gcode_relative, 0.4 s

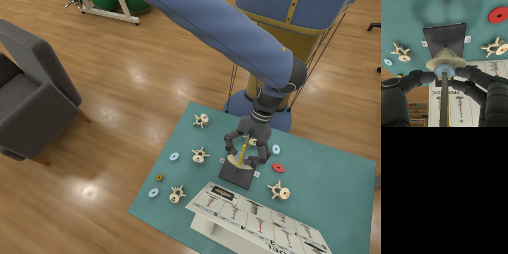R 649 144 138, 50 1 -87, 0 100 1, 36, tips 0 -31 159, 15 30 160, -15 26 159. Base. Camera 927 216 871, -34 -36 -87, -57 81 -11

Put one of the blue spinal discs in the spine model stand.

G91 G1 X-1.0 Y-0.2 Z-13.2 A0.0 B0.0 C0.0 S21.5
M100 (index) 0.0 1.2 1.1
